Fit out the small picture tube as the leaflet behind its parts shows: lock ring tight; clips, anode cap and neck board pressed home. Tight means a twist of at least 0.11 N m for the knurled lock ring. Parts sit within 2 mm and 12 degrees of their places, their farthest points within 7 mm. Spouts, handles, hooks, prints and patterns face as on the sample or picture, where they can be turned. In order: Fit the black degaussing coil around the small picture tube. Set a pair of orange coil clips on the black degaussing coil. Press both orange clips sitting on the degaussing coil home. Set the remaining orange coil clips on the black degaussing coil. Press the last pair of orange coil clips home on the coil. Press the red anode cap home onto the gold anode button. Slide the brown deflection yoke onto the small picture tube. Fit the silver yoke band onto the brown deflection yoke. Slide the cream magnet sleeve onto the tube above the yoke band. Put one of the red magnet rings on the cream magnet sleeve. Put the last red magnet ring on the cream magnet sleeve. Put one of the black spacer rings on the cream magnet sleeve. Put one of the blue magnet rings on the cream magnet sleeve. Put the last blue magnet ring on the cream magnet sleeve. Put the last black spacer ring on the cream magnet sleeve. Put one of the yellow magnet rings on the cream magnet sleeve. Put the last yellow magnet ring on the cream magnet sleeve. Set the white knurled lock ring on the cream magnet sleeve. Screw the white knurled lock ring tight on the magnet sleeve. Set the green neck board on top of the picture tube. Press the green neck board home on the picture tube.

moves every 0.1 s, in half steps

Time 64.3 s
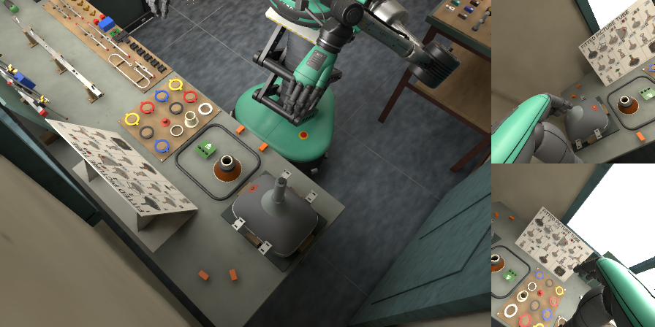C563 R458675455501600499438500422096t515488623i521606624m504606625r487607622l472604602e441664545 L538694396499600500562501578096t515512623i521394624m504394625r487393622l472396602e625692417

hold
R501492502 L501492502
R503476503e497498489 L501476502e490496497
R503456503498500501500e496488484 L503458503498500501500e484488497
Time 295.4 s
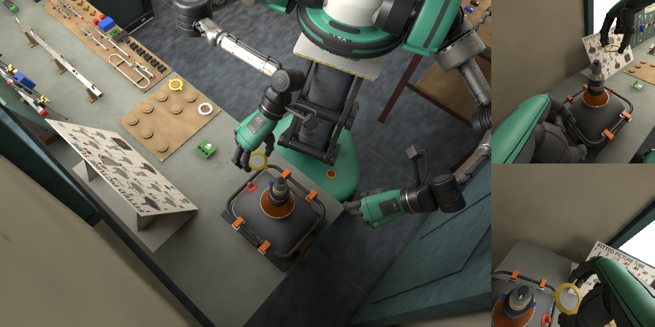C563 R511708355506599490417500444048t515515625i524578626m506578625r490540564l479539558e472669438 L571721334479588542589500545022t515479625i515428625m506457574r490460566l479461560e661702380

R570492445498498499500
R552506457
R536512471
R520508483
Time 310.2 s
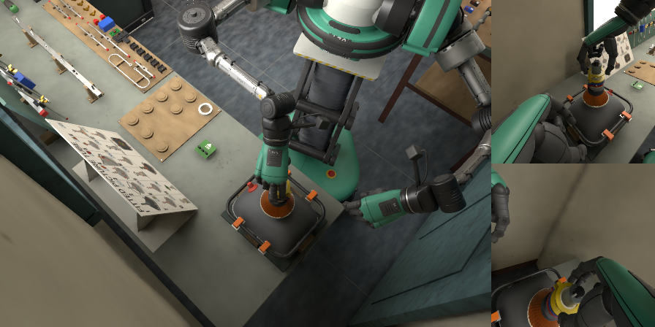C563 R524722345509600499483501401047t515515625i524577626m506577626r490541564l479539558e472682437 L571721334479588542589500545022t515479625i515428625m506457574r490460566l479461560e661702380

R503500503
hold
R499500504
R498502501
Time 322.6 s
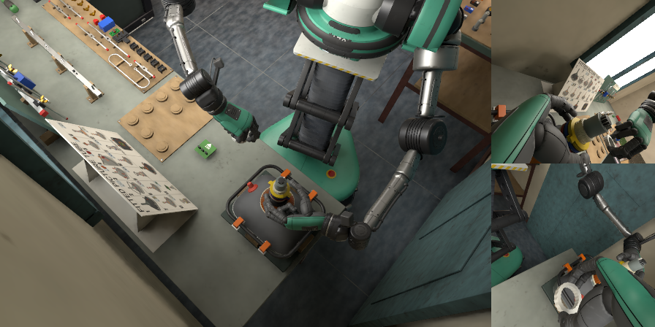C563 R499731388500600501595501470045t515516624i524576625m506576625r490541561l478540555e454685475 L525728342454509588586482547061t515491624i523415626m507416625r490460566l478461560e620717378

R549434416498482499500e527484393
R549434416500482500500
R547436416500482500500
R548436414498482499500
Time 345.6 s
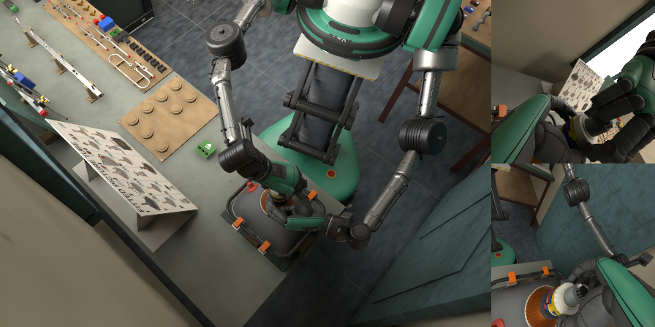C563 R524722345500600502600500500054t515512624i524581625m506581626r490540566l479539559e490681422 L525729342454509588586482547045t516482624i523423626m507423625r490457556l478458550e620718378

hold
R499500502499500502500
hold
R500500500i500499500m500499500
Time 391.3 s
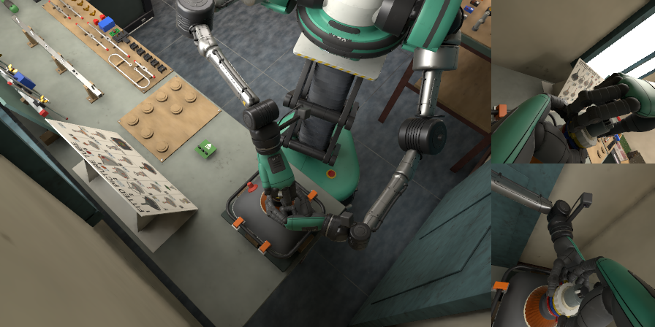C563 R524724345500600501538501407056t514511624i524582625m506583625r490540566l478539559e471669439 L525729342454509588586482547045t515482624i523423625m508423625r490457555l478458550e619717378

hold
R501498502500502500500t501502500i500499500m500499500
Rt501507500i500493500m500494500
Ri500492501m500492501
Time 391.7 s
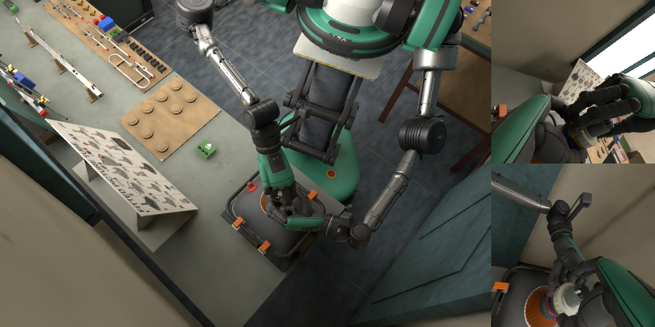C563 R524723345500600501537501407049t515515624i524579625m506579625r490540566l478539559e471669439 L525729342454509588586482547045t515482624i523423625m508423625r490457555l478458550e619717378

R500500500500502500500t500506500i500497500m500498500r500500499
Rt500511499i499498500m500497499r500500497l501501498
R502500501499504502500t501517498i499495499m500495498
R502500501499510502500t501517497i499494499r500500497l501500497
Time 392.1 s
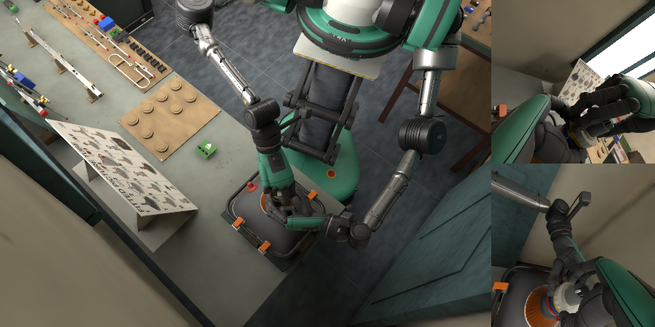C563 R524724345499600501536501407044t515518624i523576625m506576625r490540564l479540558e471668439 L525729342454509588586482547045t515482624i523423625m508423625r490457555l478458550e619717378

R502498499500522500500t501519496i500490498m500492498r500500497l500500498
R502500499500538500500r500500497l500500498
R502500499500552500500m499492498r500500497l500500498e513476491
R502500501500560500500t502519497i499491499r500500497l500501498
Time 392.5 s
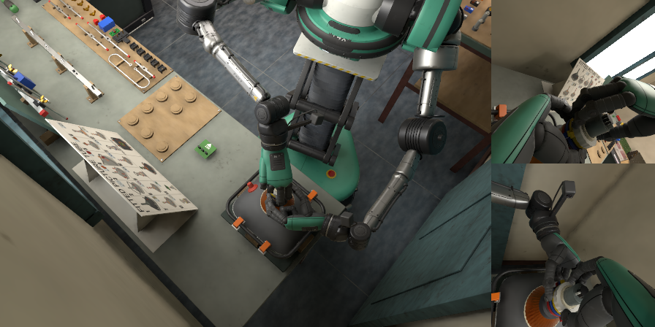C563 R524723345499600501507501400037t513521623i524573624m506573624r491540560l478540555e472665438 L525729342454509588586482547045t513482624i523423625m508423625r490457556l477458550e619718378

R502500501500562500500t503518497i498492499m500493499l501501498
R502500499499562502500i499493499m500493499r499501498l500501498e529480477 Lt504482496m499511497
R504502499499562502500t504518496i499492499r499501498l500501498
R504504499500562500500i499490499l500501498
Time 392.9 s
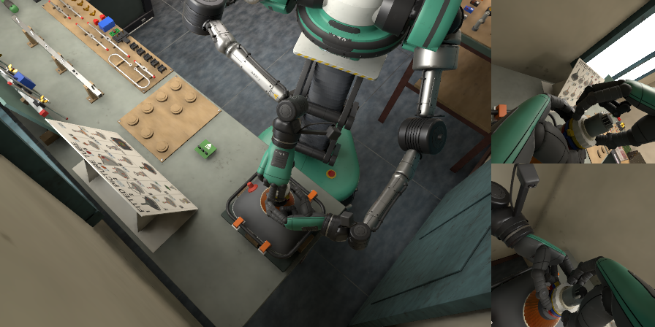C563 R523723345499600501469500405039t511519624i525574625m506573625r490541558l477541553e478661434 L525729342454509588586482547045t513482624i523423625m507423625r490457556l477458550e619717378

R504508499500558500500t504503500i499498500m501499500r500500508l502498507e540492468
R502514501502548501500t504503500i499500500m501500500
R502514501502536501500t504510499i499498500m500496500r500500505l501499504 Lt506483497m499512497
R500516500502522501500t505517496i499494499m500493498r500500497l501501498
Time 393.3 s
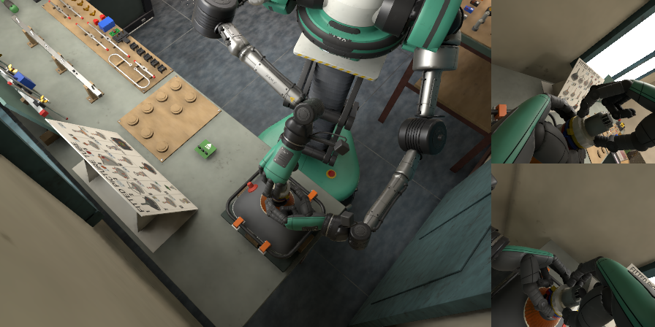C563 R524721345500600500439500421033t511523623i523570625m506572624r490540565l478539559e484660429 L526729342454509588586482547045t513482624i523423625m507422625r490457556l477458550e619718378

Rt504499501i500501501m500499501r500500501l501500501
Rt503505500i500499500m500498500l501499502
Rt503511498i500497499m500495499r499501500l501500500 Lm499513496
R502518501502502501500i500496499r500500497l501500497
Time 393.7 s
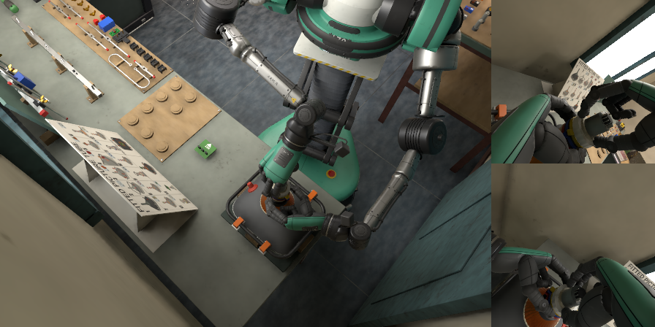C563 R524721345500600500436500423032t513523624i523569625m506571625r490540564l478539558e485660428 L526729342454509588586482547044t514481624i523423625m507422625r490457556l477458550e619718378

R502518501502512501500t503509499i500498500m500496499
R500518500502524501500m500497499r500500497l501501498 Li500510499
R500518500500538500500t503509499m500496499r499500497l501501498
R500518500500550500500t503507499m500497500l500501498
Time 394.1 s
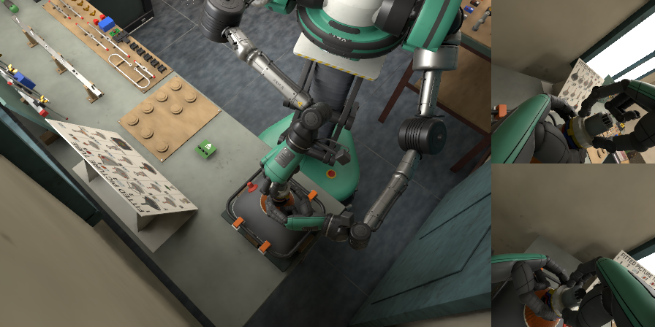C563 R524721344500600500422500437032t511523624i524568625m506572625r490540560l478540555e488660426 L526729342454509588586482547044t514481624i523423626m507422625r490457556l477458550e619718378

R500518500502556501500t504506499i500499500r500501497l500501498e551508469 Lt506483497
R502518501502556501500t504505500i500501500m500498500r500501499
R502518501501548502500t504504500l501500500
R502518501502536501500t504502501i500502501r499501502 Lt505485497
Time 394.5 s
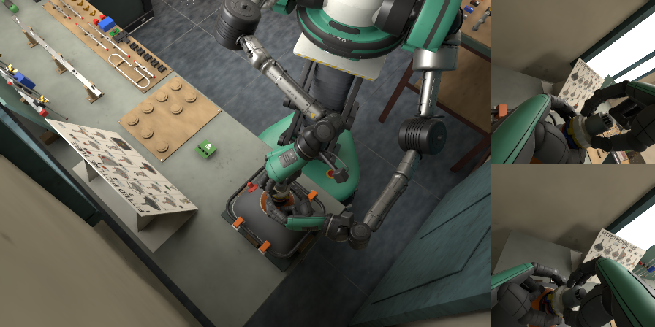C563 R524721345499600500405499469032t510524624i524569625m507572625r490541559l478541554e497661421 L526729342454509588586482547043t514481624i523423626m507422625r490457556l477458550e619718378

R500518500502520501500m500499500r499500503l502499502
Rt505501500r500500503 Lt506484497
Rm500499500l501499502
Rt503501500r500500502
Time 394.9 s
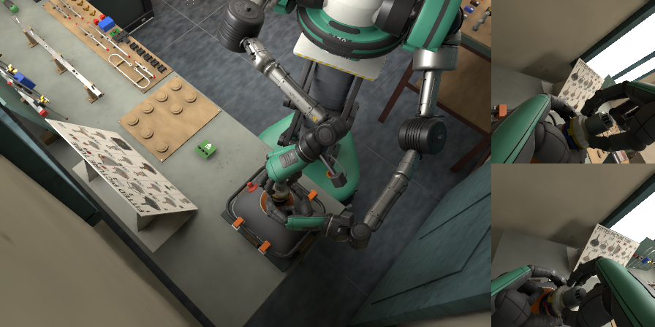C563 R524721344500600500403500474034t513522624i524570625m506572625r490541562l478539556e499662420 L526729342454509588586482547044t515481624i523423626m507422625r490457556l477458550e619718378

Rl501500501
Rt502506500i500497500m500497500 Lt506482497
Rt502508499i499496499m500496499r500500498l501501499
Rr500500497l501501498
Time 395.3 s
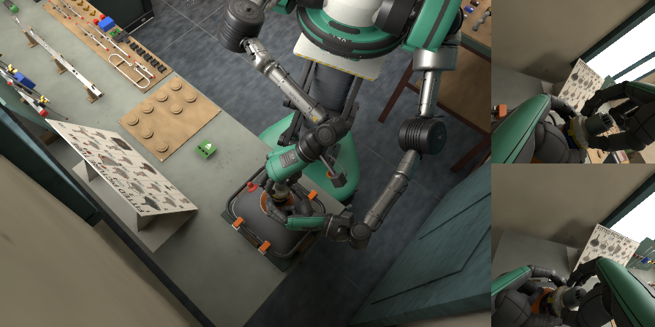C563 R524721344500600500403500474033t514522624i524569625m506572625r490541562l478540556e499662420 L526729342454509588586482547044t515481624i523423626m507422625r490457556l477458550e619718378

Rt502506499i499498499m500497499l501501498
Rt502505500m500498500 Lm498512497
Rt502507499m500497499 Lt507483497
Rt502510499i500498500m500495499r499501499l501500499
R499518502r499501498l500501498
R499516502t502509499i500499500m500496499l501500499
R499514502t501501500i500504501m500501500r500500502l501499501
